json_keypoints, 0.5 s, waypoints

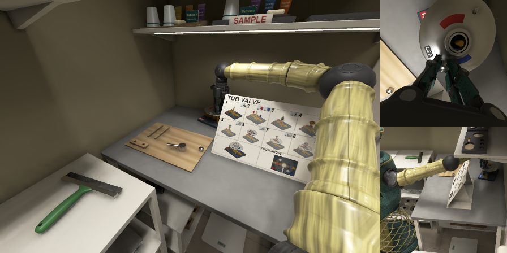R 749 -616 119, 1 -1 -100, -27 -96 1, 21. Base. Head -30 31. Camera 128 -47 495, 74 -43 -52, -51 -86 0
{"arm": {"points": [748.1, -615.5, 238.7, 754.5, -596.6, 118.6, 743.1, -636.4, 118.9]}, "base": [0.0, 0.0, 0.000], "head": [-0.530, 0.541]}

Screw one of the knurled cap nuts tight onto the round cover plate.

{"arm": {"points": [748.3, -615.7, 238.7, 754.2, -600.9, 118.6, 743.5, -632.1, 118.8]}}
